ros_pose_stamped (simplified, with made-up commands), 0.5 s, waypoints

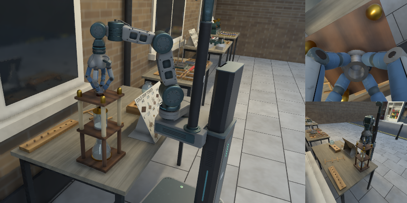R 346 395 425, 0 0 -100, 92 38 0, 33, tips 0 -25 157, 26 0 157, 0 27 157, -27 0 157. Base. Camera -442 1252 835, 46 -80 -39, -85 -52 6
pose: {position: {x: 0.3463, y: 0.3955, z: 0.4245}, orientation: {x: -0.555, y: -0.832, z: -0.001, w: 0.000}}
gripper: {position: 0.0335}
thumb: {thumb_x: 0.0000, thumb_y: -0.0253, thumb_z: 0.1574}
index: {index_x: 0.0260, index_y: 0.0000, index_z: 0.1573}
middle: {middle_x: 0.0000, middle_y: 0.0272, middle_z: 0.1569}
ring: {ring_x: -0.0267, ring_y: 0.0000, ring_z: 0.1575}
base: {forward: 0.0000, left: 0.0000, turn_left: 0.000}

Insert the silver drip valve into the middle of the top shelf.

pose: {position: {x: 0.3478, y: 0.3940, z: 0.4210}, orientation: {x: -0.555, y: -0.832, z: -0.001, w: 0.000}}
gripper: {position: 0.0187}
thumb: {thumb_x: 0.0000, thumb_y: -0.0151, thumb_z: 0.1535}
index: {index_x: 0.0108, index_y: 0.0000, index_z: 0.1506}
middle: {middle_x: 0.0000, middle_y: 0.0124, middle_z: 0.1502}
ring: {ring_x: -0.0113, ring_y: 0.0000, ring_z: 0.1509}
base: {forward: 0.0001, left: 0.0000, turn_left: -0.001}
